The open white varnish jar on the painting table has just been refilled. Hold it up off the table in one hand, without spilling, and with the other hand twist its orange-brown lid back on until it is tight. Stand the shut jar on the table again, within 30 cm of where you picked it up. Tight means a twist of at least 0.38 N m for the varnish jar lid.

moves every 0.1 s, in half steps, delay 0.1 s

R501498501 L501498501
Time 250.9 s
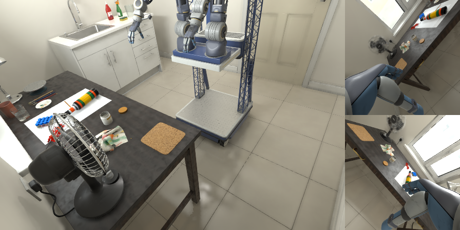C540 R422602585500600500435500424080t513490603i518589604m503590605r489590602e504516626 L510605522500600500564500577081t513510603i518411604m503411605r489410602e572519596

hold
Li501500500r500509501
Lm501500500r500536496
Li502500500m502500500r502553473
Lr502543457
Lr502520463
hold
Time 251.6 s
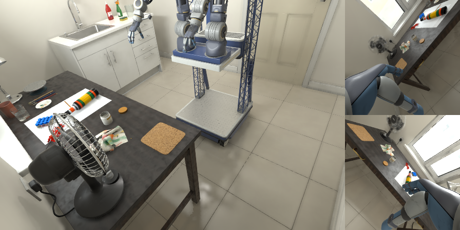C540 R422602585500600500435500424080t513490603i518589604m503590605r489590602e504516626 L510605522500600500564500577081t513510603i520411604m505411605r491466569e572519596

Lr500501494
Lr500499496
R496504496496502499500 L490502499
R487510485490506496500 L474508493500502500500r500499498
R473518473484510494500 L453516487500504500500
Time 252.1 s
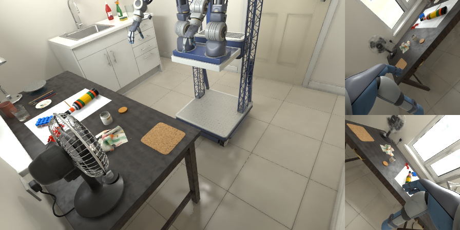C540 R421603584501600498435499424080t513490603i518589604m503590605r489590602e502516624 L508606522500600500564500576081t513511603i520411604m505411605r491466556e570518594

R463524461478512491500 L434522480500504500500
R457530453473516489500 L421526477500504500500
R454534450470518486500 L415530474499506501500
R454532453471516487500 L418528477499506501500
R460528458474514490500 L427524479501506501500
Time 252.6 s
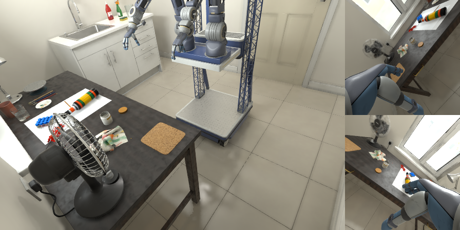C540 R410611572510596475424491435080t513490603i518589604m503590605r489590602e484519612 L488613515500600500568500573081t513511603i520411604m505411605r491466556e552516575

R466526461476514491500 L434522480
R464530456474516490500 L427526479499504501500
R457534450471516487500 L417530476499506501500
R453536444470518486500 L414532473500506500500
R452538446470518489500 L412530472500506500500
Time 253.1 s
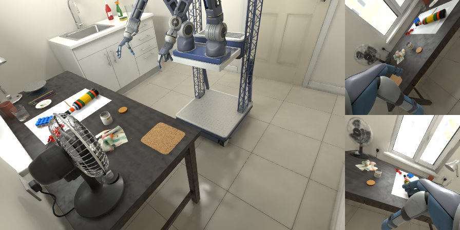C540 R399620558515585450415485450080t513490603i518589604m503590605r489590602e466528603 L467621509500600501572499570081t513511603i520411604m505411605r491466556e535521559

R455538446470518489500 L412530472499506501500
R455538446471518487500 L412532472499506501500
R456538444471518487500 L411534473499506501500
R456540444470518489500 L414536473499506501500
R456540444470516489500 L414536473500506500500
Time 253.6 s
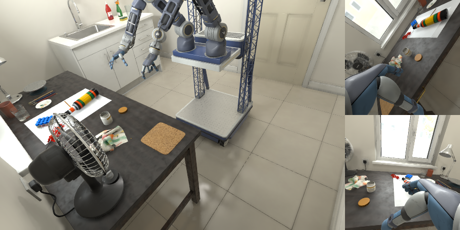C540 R386630541514566426406485469080t513490603i518589604m503590605r489590602e450542593 L442631501500600500576500566081t513511603i520411604m505411605r491466556e516533546

R459540444471516487500 L414536473500506500500
R459542444471516487500 L415538471499504501500
R460542442473516489500 L414538473499504501500
R460542442474516490500 L415540471499506501500
R462542441474516490500 L418544471499506501500
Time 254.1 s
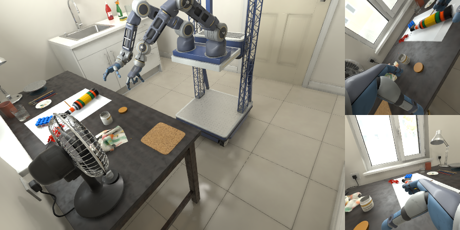C540 R374642525508543410401491487080t513490603i518589604m503590605r489590602e437561585 L418642493501600500579500562081t513511603i520411604m505411605r491466556e501553533

R465546441475514488500 L419548473500506500500
R467546441477514490500 L419548473500506500500
R473542446483512492500 L434548472
R482536454488508495500 L447546478500502503500
R490526467491506498500 L465536485
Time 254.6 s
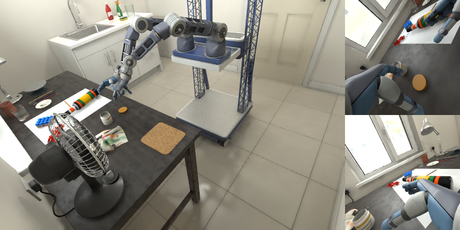C540 R365653509500524403400499500080t513490603i518589604m503590605r489590602e432581577 L397656485501600500581499558081t513511603i520411604m505411605r491466556e489581526

R496520475 L481528491499502501500
R498510487 L491516495
R500504494499500499500 L499508499
hold
L501498501
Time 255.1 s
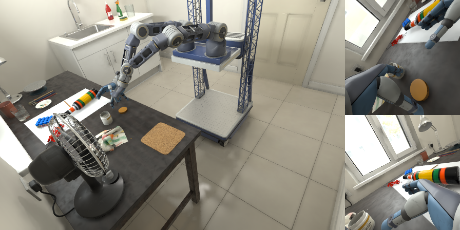C540 R363658504498520402400500502080t513490603i518589604m503590605r489590602e431586575 L393662483500600500582500557081t513511603i520411604m505411605r491466556e487588526

hold
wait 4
R503496503 L503494503
hold
hold
hold
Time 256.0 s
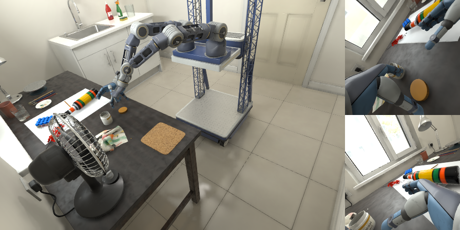C540 R363657504498521402400500502080t513490603i518589604m503590605r489590602e432585575 L393661483500600500582500557081t513511603i520411604m505411605r491466556e487587526

L501510501
L501526501t500495501i500506501m500505500
L500540503i500507501
L500544503t500495501m500505500
L501540501t500496501m500501500
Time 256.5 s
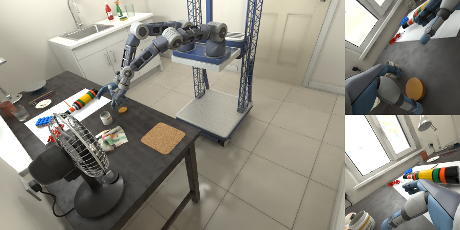C540 R363657504498521402400500502080t513490603i518589604m503590605r489590602e432585575 L393669483500600500582500557077t513506604i520418605m505415605r491466556e485593526

L503532500t500486502i500505501m500506500r500500498
L501520501t500495500i500505500m500505500r500500499
L501512501t500499499m500505500
Lt500502499m500503500r500500501
Lt500493500i500503500m500506500r501500500
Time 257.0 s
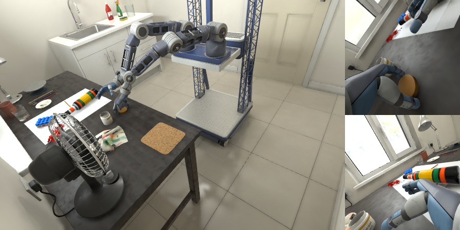C540 R363657504498521402400500502080t513490603i518589604m503590605r489590602e432585575 L393675483500600500582500557064t513499605i520423605m505422605r491466555e485597527

Lt501479499i500510500m500511499r500500498
Lt500497500i500505500m500505500r500500501
Lt500501500i500501500m500502500r500500501
Lt500483498i499508500m500510499r500499500
Lt502464492i499516499m500517497r500500497
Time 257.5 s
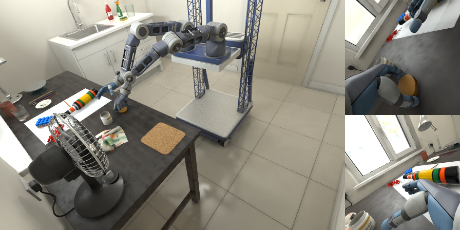C540 R363657504498521402400500502080t513490603i518589604m503590605r489590602e432585575 L393675483500600500582500557053t513493605i520428606m505427605r492466555e485597527

Lt504455485i498521497m500521494
Lt504457486m500522494r500500498
Lt504456484i498524495m499525493r500500498
Lr500500498
Lr500500498
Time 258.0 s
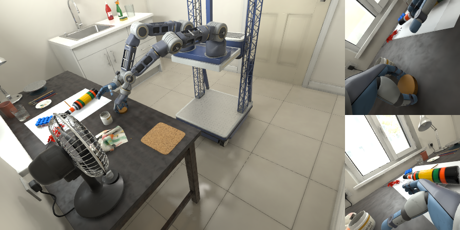C540 R363657504498521402400500502080t513490603i518589604m503590605r489590602e432585575 L393675483500600500582500557049t513490605i520429605m504428605r492466551e485597527

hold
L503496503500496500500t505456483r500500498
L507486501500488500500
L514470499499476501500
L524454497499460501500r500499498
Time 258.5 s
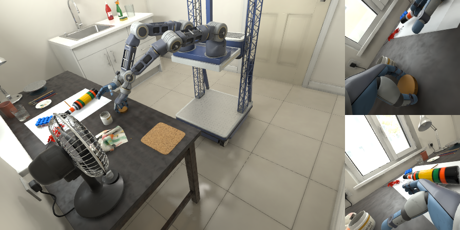C540 R363657504498521402400500502080t513490603i518589604m503590605r489590602e432585576 L394672483500600500576500565049t513490605i520429605m504428605r492466549e484592529

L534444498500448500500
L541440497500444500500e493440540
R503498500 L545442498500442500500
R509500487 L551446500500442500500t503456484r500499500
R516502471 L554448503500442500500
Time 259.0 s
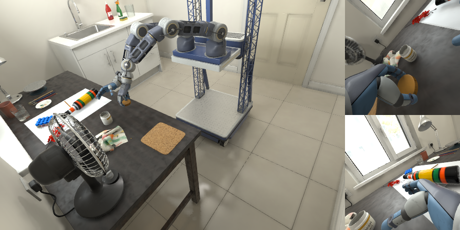C540 R364658503498521402400500502080t513490603i518589604m503590605r489590602e432586575 L405657482499600500534500594049t513490605i520429605m504428605r492465547e482575540

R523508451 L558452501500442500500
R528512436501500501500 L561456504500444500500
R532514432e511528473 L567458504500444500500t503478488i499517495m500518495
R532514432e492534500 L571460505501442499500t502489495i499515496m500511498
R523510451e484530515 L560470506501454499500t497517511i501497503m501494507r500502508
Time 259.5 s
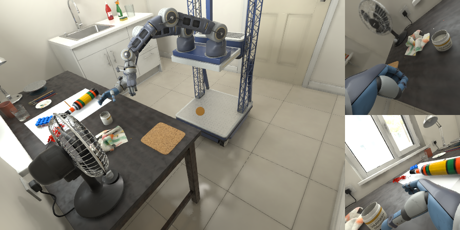C540 R371662486498521402400500502080t513490603i518589604m503590605r489590602e434592569 L422646483499600500481500598000t515452594i520449603m504458598r492464547e484565548

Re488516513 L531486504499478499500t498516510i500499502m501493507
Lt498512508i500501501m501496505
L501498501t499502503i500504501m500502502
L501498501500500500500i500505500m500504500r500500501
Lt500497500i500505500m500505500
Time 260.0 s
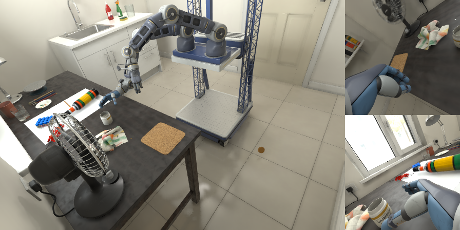C540 R372662484498521402400500502080t513490603i518589604m503590605r489590602e433594571 L426644484499600499471501596000t513465605i520451606m505454605r492466555e484563549

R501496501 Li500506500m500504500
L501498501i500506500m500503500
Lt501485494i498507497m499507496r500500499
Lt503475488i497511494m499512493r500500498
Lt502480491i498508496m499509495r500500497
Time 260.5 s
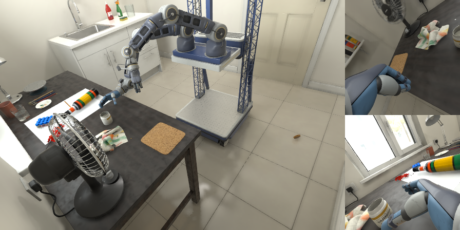C540 R372662484498521402400500502080t513490603i518589604m503590605r489590602e433594571 L426644484499600499471501596000t513460604i519457605m504458605r492466555e484563549

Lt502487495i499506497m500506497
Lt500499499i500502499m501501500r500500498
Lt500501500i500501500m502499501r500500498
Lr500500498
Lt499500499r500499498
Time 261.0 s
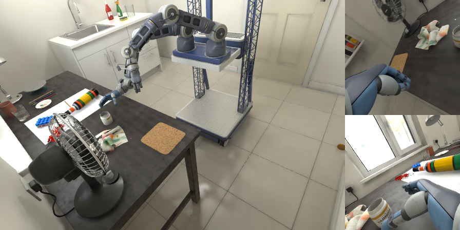C540 R372662484498521402400500502080t513490603i518589604m503590605r489590602e433594571 L426644484499600499471501596000t514460603i521455606m505460605r492466551e484563549

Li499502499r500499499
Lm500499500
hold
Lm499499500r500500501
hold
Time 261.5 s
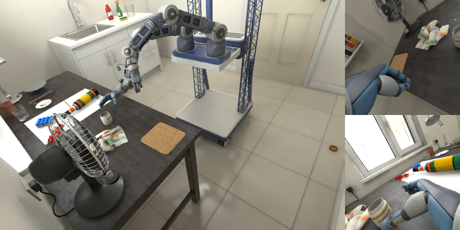C540 R372662484498521402400500502080t513490603i518589604m503590605r489590602e433594571 L426644484499600499471501596000t514461603i521455606m505460604r492465550e484563549

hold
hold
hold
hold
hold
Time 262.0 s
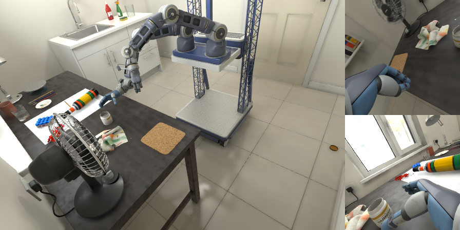C540 R372662484498521402400500502080t513490603i518589604m503590605r489590602e433594571 L426644484499600499471501596000t513460603i521455606m504460604r492465551e484563549

hold
L521502486500496500500
L543508471500492500500m500499501
L562514456500488500500
L573516447500486500500
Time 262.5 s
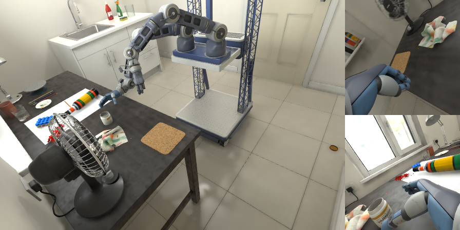C540 R372662484498521402400500502080t513490603i518589604m503590605r489590602e433594571 L434646478500600499466501594000t513460603i521455606m504459605r492465551e486562546

L575518444500484500500
L577518445500484500500
L577518445500484500500i499502499
L574516446500484500500
L564514453500486500500
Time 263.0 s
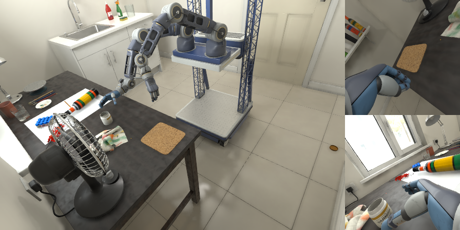C540 R372662484498521402400500502080t513490603i518589604m503590605r489590602e433594571 L454652463500600499452500588000t513460603i520455605m504459605r492465551e491561538

L551510465500490500500
L534506477500494500500
L522504485500496500500
hold
hold
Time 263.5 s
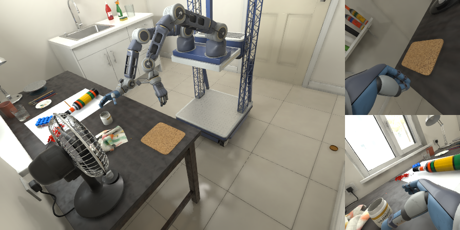C540 R372662484498521402400500502080t513490603i518589604m503590605r489590602e433594571 L462654457500600500447500585000t513460603i520455605m504459605r492465551e493562534

L501498501
hold
R500496500 L503498503500502500500t500501500m500498501
R501486499499498499500 L504494504500510500500t499513503i501491503m501488504r500500501
R500472497497496497500 L505490507500520500500t499535503i503473503m500466504r500501503
R498454493496494499500 L506484508500532500500t500546500i501462499m500458501r500501504
R498442490494494497500 L508482512500542500500t500538497i500470497m500464497e527460506
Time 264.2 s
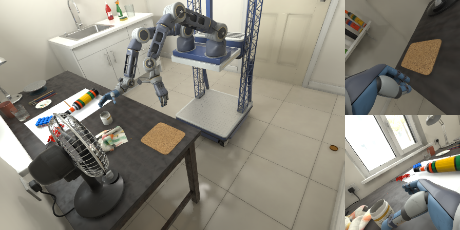C540 R372658483500520402400501500080t513490603i518589604m503590605r489590602e432590572 L463653458500600500457500590032t512482606i523437609m504437609r492466553e495558536

R501434490496492496500 L506478517500548500500i497480495r500500502
R500432492498488496500 L507476520500550500500
R501428493500486497500 L504476522500552500500i499497499m501498499
R503426494503486497500 L501474523500552503500t500500501i500497499
R503428497507486498500e499458528 L498472526500552503500
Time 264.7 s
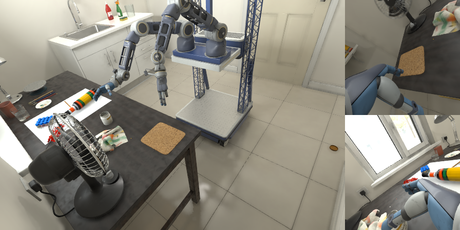C540 R372640480511518402401504490080t513490603i518589604m503590605r489590602e433579577 L464647462500600500502500600081t512511603i520413605m505410606r492466555e504546539

R499428501510488501500 L499470528499552501500
R495430509517488502500 L493468534499554501500
R490436517527490503500 L490466537497552503500
R479456527531498504500 L485464540497552503500
R472476531533504506500 L481462545497552506500
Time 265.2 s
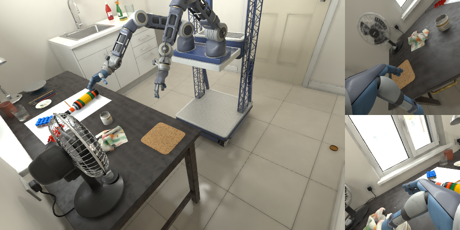C540 R370623482520534408402506481080t513490603i518589604m503590605r489590602e433567585 L462639471498600498550502587081t513510603i520411604m505410606r492466555e517537539

R465494536531510507500e493492526 L477456552495552509500
R459504539531514507500 L469454561492550512500
R458514540530516508500 L461452567491548516500
R455516543529520510500 L455452573491546522500
R459516539527520509500 L453454576490540529500
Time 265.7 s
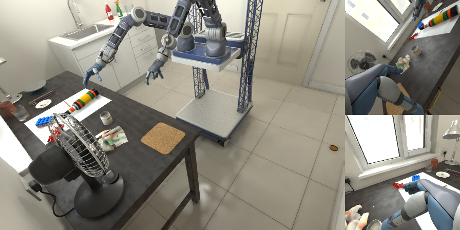C540 R359625493507560420400503494080t513490603i518589604m503590605r489590602e432567589 L452627486486599495583515554081t513510603i520411604m505410606r492466555e528530541

R455518543526522510500 L450456576487534535500
R454518545525524512500 L451460569486528542500
R457510542522524515500 L456468560485522546500
R455510543522524515500 L460476553487518547500
R455506543521524516500 L465480547488514549500
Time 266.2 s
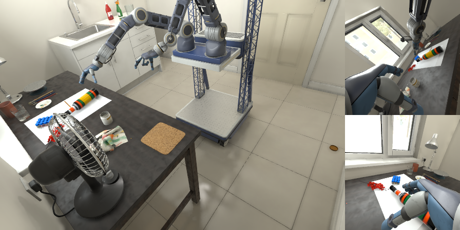C540 R345630505484576437402491515080t513490603i518589604m503590605r489590602e434568583 L438616504450586491582551526081t513510603i520411604m505410606r492466555e524529547

R458502543519524517500 L469486540488512552500
R462496541518524519500 L473490535488512552500
R464492540517524520500 L476494529488510552500
R466486537514522523500 L480496525488510552500
R472484531512518522500 L485498519491508546500
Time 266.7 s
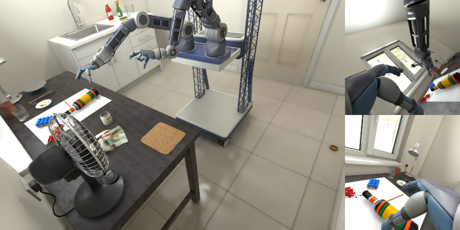C540 R333630516458580457411471534080t513490603i518589604m503590605r489590602e436572577 L428613514415552490552585510081t513510603i520410604m505410606r492466556e512541537

R477482525509516519500 L489498515492506539500
R487484518506512514500 L493500510494504530500
R492486512505506510500 L496500507497504519500
L499498504498502509500
R500496503500502503500
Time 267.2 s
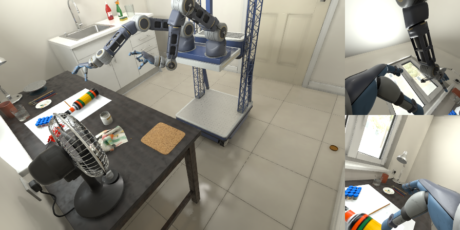C540 R328626522443576468420456540080t513490603i518589604m503590605r489590602e437574574 L426612517404527491527596503081t513510603i520410604m505410606r492466556e506550531

hold
hold
R503500500 L501500501
R503506500e500510500 L501506501e496510502
R503518503e499522501 L501518501e496524502
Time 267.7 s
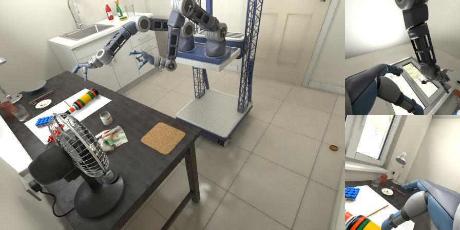C540 R328627522442575468420456541080t513490603i518589604m503590605r489590602e437575574 L425613517404526491526596502081t513510603i520410604m505410606r492466556e505551531

R503534503e499536501 L501534501e499538499
R501544501e499546499 L503544500e497548497
R501550501e500550497 L503550500e494552495
R501544501e499546499 L501544501e496548496
R503538500e500542500 L501538501e499542499
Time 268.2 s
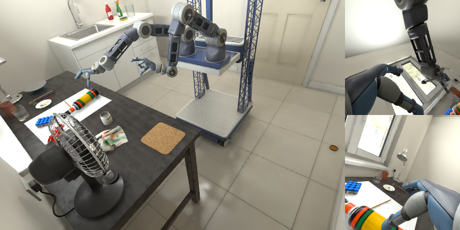C540 R328639522442575468420456541080t513490603i518589604m503590605r489590602e436586573 L425625516404526491526596503081t513510603i520410604m505410606r492466556e504563530

R501534501e500540500 L501536501e500540500
R501536501e500540500 L501536501e500540500
R501534501e500540500 L501534501e500540500
R501534501e500540500 L501534501e500540500
R501534501e500540500 L501536501e500540500
